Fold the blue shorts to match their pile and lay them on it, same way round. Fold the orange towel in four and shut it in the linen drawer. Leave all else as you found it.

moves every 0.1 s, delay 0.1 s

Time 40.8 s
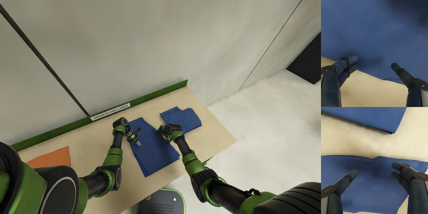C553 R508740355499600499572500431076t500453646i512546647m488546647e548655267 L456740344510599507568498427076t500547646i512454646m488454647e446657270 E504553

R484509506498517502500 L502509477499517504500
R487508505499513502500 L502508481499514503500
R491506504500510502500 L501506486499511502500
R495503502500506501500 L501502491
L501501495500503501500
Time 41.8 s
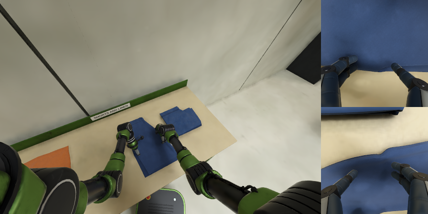C553 R501744358495600497555500416076t500453646i512546647m488546647e544653272 L456744335507600504549500413076t500547646i512454646m488454647e447658267 E504553

R501513499 L500512499
R501512499 L500512500
R501508499 L501508500
L501504499
hold
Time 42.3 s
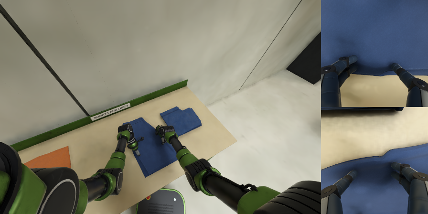C553 R502749358495600497555500416076t500453646i512546647m488546647e543652275 L457749335507600504549500413076t500547646i512454646m488454647e447657269 E504553

hold
hold
L500499499
R500500499
hold
L500500500
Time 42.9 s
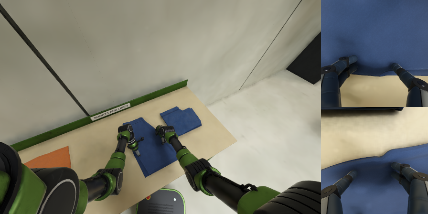C553 R502749358495600497555500416076t500453646i512546647m488546647e543651275 L456749335507600504549500413076t500547646i512454646m488454647e447657269 E504553

hold
hold
hold
R500502499 L500502499
R500504499 L500504499
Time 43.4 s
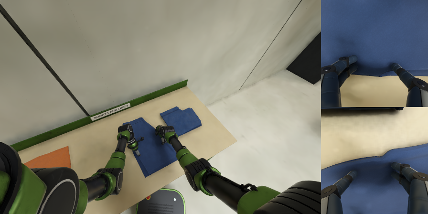C553 R501749358495600497555500416076t500453646i512546647m488546647e543651275 L456749335507600504549500413076t500547646i512454646m488454647e447657269 E504553

R500504499 L500504499
hold
hold
hold
R501501499 L501501499
R501502499 L501502499
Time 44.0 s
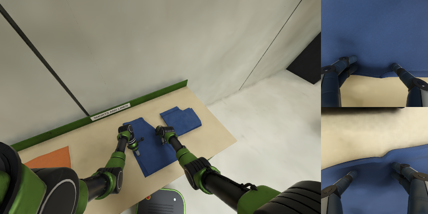C553 R501751358495600497555500416076t500453646i512546647m488546647e543651276 L456751335506600504549500413076t500547646i512454646m488454646e447657270 E504553

hold
L500502499
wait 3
Rt500505500i500495500m500495500 Lt500495500i500505500m500505500
hold
Ri500495500 Li500505500m500506500
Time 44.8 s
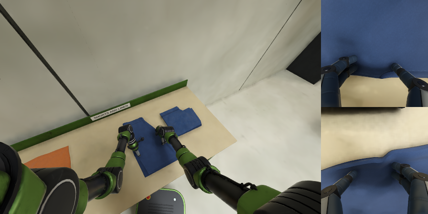C553 R501751359496600497555500416073t500454646i512545646m488545647e542651277 L456751335506600504549501413074t500546646i512455646m488454646e447657271 E504553

Rt500505500i500495500m500495500 Lt500495500i500505501m500506501
Rt500505500i500495500m500495500 Lt500495500i500505501
Rt500505500i500495500m500495500 Lt500495500i500505500m500505500
Rt500505500i500495501m500495500 Lt500495500i500505500m500505500
Rt500505500i500495501m500495500 Lt500495500i500505500m500505500
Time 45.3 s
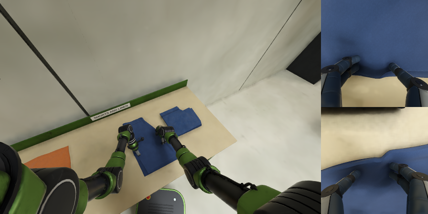C553 R501751359496600497555500416063t500460646i512541646m488540647e542651277 L456751335506600504549501413064t500540646i512461647m488458646e447657271 E504553

Rt500505500i500495500m500495500 Lt500495500i500505500m500505500
Rt500505500i500495500m500495500 L501501499t500495500i500505500
Rt500505500i500495500m500495500 Lt500495500i500505500m500505501
Rt500505500i500495500m500495500 Lt500495500i500505500
Rt500505500i500495500m500495500 Lt500495500i500506500m500505501
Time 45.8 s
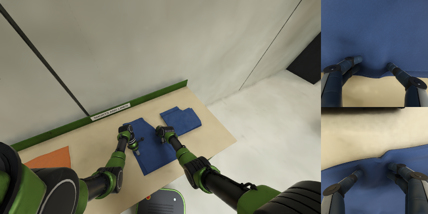C553 R501751359496600497555500416052t500466646i512537647m488534647e542651277 L456751335506600504549501413055t500535646i512466647m488461647e447657271 E504553

Rt500506500i500495500m500494500 Lt500495500i500506500m500505500
Rt500506500i500495500m500494500 Lt500495500i500506500m500500499
Rt500506500i500495500m500494500 Lt500494500i500506500m500499500
Rt500506500i500495500m500494500 Lt500494500i500506500m500499500
Rt500506499i500495500m500494499 Lt500494499i500506499
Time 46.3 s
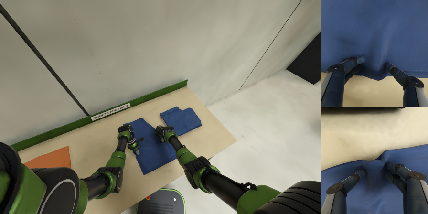C553 R501751359496600497555500416041t500473646i512533647m488527647e542651277 L456751335506600504549501413045t500530646i512473647m488462646e447657271 E504553

Rt500506499i500495500m500494499 Lt500494499i500506499
Rt500506500i500495500m500494500 Lt500494499i500506499
Rt500505500i500495500 Lt500495500i500505500
Rt500505500i500495500m500495500 Lt500496500i500505500
Rt500506500i500495500m500494500 Lt500496500i500505500
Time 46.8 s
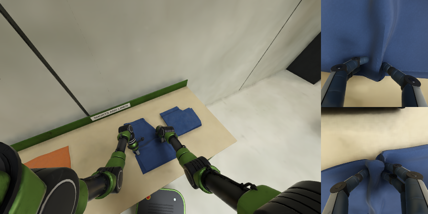C553 R501751359495600497555500416028t500479646i512528647m488520647e542651277 L456751335506600504549501413035t500523645i512480647m488462646e447657271 E504553

Rt500506500i500495500m500494500 Lt500495500i500505500
Rt500506500i500495500m500495500 Li500505500
Rt500507499i500495500m500494499 Lt500495500i500506500
Rt500507499i500495500m500494499 Lt500495500i500506499
Rt500507499i500495500m500494500 Lt500495500i500507499
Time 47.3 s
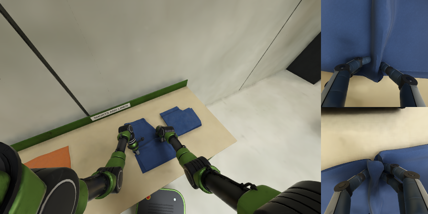C553 R501751359495600497555500416017t500485646i512523647m488515647e542651277 L456751335506600504549501413028t500518646i512484647m488462646e447657271 E504553

Rt500502499i500495500m500494500 Lt500495500i500507499
Ri500495500m500494499 Lt500494500
Ri500494500m500492499 Li500502499
Ri500494500 Lt500494498i500507498m500504500
Ri500494499m500498499 Lt500485492i500515494m500513498
Rt500502499i500493499 Lt500476487i500523490m500521496
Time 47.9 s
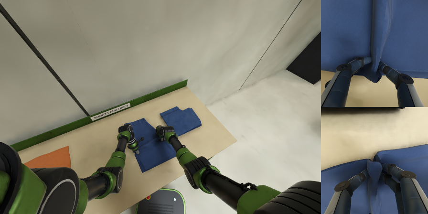C553 R501751359495600497555500416013t500484646i512518647m488510648e542651277 L456751336507600504549500413021t500513646i512486648m488463646e447657271 E504553

Lt500476486i500523489m500521495
Li500523490
Rt500511496i500493497m500491497 Lt500480489i500524489m500509498
Rt500520490i500486494m500484493
Rt500527485i500480491m500478489 Lt500480489
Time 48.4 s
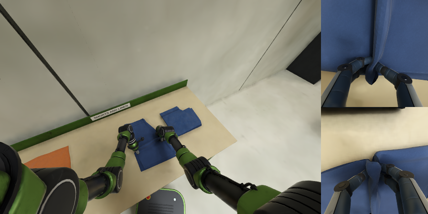C553 R501751359495600497555500416007t500487645i512513646m488509646e542651277 L456751335507600504549500413005t500506642i512488647m488480643e447657271 E504553

Li500525489m500507498
Rt500523488m500480490
hold
hold
Lt500480489
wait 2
R500497499501500501500 L500496498501500501500
R500491499503500501500 L500491498503500502500
R501483499505500502500 L500484499506500504500t500479488m500507498
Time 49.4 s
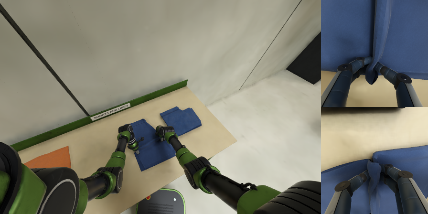C553 R501750358495600497555501416004t500489644i512511645m488509646e543651275 L456750335506600505549501413005t500506643i512488647m488480643e447658269 E504553

R501476499507500503500 L500477499508500505500i500526488
R501471499507500503500 L500470499510500505500t500480489
R500467500508500504500 L500467499511500506500m500508498
R499465501508501504500 L499466501512500506500i500527488
R499465502509501504500 L499466502513500506500
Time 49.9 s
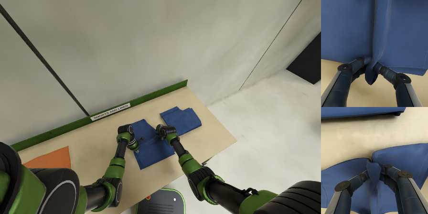C553 R501738359490599509554513417004t500489644i512510645m488509646e548656264 L456738336498598520548519414004t500505643i512487648m488480644e448660256 E504553

R498466503509501504500 L499466502513500506500t500480488
R498466503509501504500 L498466502514500507500i500528487m500509497
R498466504509501504500 L498466503513500507500
R498468504509501504500 L497468503512500506500
R499477503 L498477503509500504500
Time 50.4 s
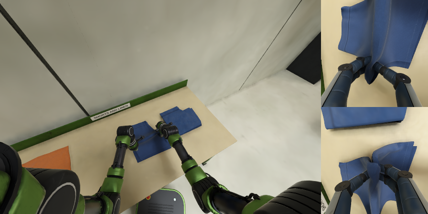C553 R500724361485597521552525418004t500489644i512510645m488509646e551658256 L455724338490592537546538419004t500505642i512487648m488480644e448660244 E504553

R499488501
R500496500501500501500 L500496500
Lt500480489
hold
hold
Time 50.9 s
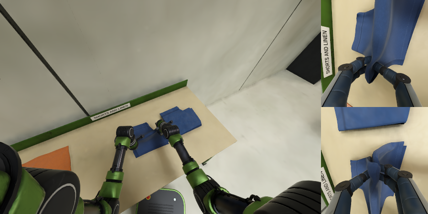C553 R499720362483596524551530419004t500489644i512510645m488509646e551658255 L454720339487590543545543422004t500504642i512487649m488480644e448660242 E504553

hold
R500494500501500500500 L500495499501500501500
R500489501502500501500 L500490500503500502500t500480488
R499482503504501502500 L499482503505500502500
R499476505505501503500 L498477505507499503500
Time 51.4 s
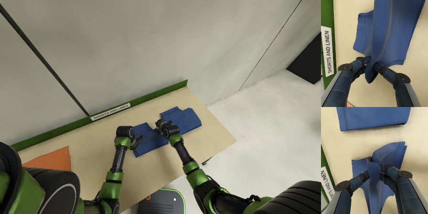C553 R499717362482595526551532420004t500489644i512510645m488509646e552658255 L454717339486588545544546423004t500504643i512487649m488480644e447660241 E504553

R498471507506501503500 L498472507508499504500
R497469509507501503500 L497469508509499505500i500529486
R497468511508501503500 L497468510510500505500
R497468512508501503500 L496468512510500505500
R497468514507501503500 L496468514509500504500
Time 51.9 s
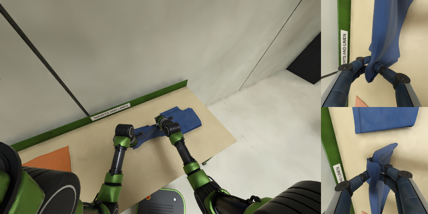C553 R498704367478591536548542423004t500489644i512510645m488509646e552659254 L453705344480580556541559430003t500504642i512486649m488480645e447659239 E504553

R497468515506501503500 L496468515508500504500
R497468516506500503500 L497469516507500503500
R498469517505500503500 L498470517506500503500
R499470519505500502500 L499471519505500503500
R499472520505501502500 L499472520505500503500
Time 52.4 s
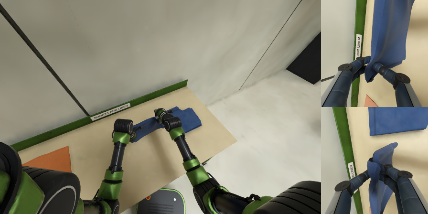C553 R496691375475587543546550426004t500489644i512510645m488509646e551658258 L451691352477573564538567437003t500503642i512486649m488480645e448660244 E504553

R499473522505501502500 L499474522505500503500
R499476524505501502500 L499475524505499503500
R500479527505501502500 L500479527504500502500
R500482529505501502500 L500482529503500502500t500481489
R501485531505501502500 L500485531503500502500
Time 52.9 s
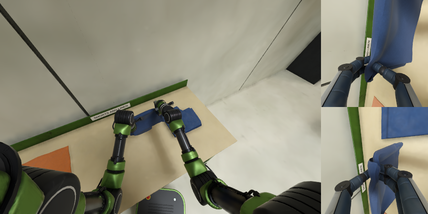C553 R496681386473583549543556429004t500489644i512510645m488509646e548656266 L451681363474569568536572441003t500503642i512486649m488480645e449660255 E504553

R501487531504501502500 L501487532502500502500
R502489532504501502500 L502488532m500510496
R503489532504501502500 L502489532501501501500
R504491532504501502500 L503491532
R504492532 L503492532501501501500
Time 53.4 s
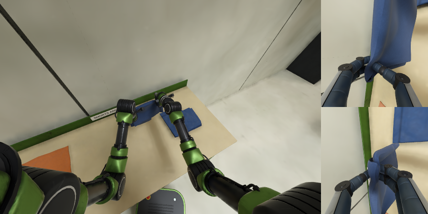C553 R496677401471579554541561432004t500489644i512510645m488509646e546651276 L451677378473567569534574442003t500503642i512486649m488480645e451657268 E504553

R504494531503501501500 L503494531
R504495528503501501500 L503495528501500501500
R503497522 L503497522501500501500
R502498516502501501500 L502498515
R502498508 L501498508
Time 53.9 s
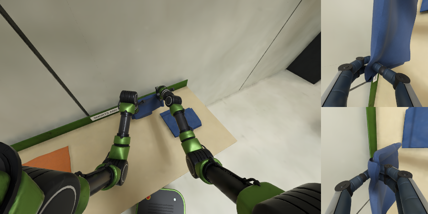C553 R497676413471577557539564434004t500489644i512510645m488509646e545646285 L452676389473566570533575443003t500503642i512486649m488480645e452654279 E504553

hold
hold
hold
hold
hold
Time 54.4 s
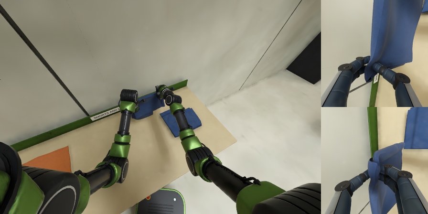C553 R498676414471577557539564434004t500489644i512510645m488509646e545646287 L452675391473566570533575443003t500503642i512486649m488480645e452654280 E504553

hold
hold
hold
hold
L501499498
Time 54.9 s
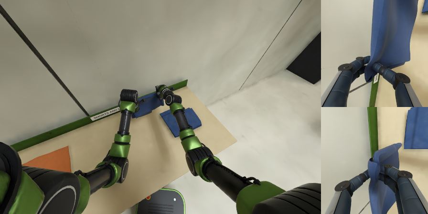C553 R498676414471577557539564434004t500489644i512510645m488509646e545646286 L452675391473566570533575443003t500503642i512486649m488480645e452654280 E504553

hold
hold
hold
hold
hold
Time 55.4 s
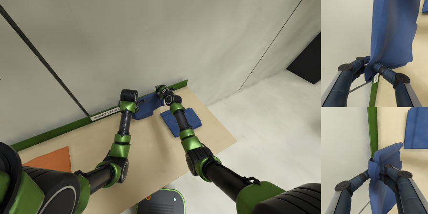C553 R498676414471577557539564434004t500489644i512510645m488509646e545646286 L453676391473566570533575443003t500503642i512486649m488480645e452654280 E504553

hold
hold
hold
hold
hold
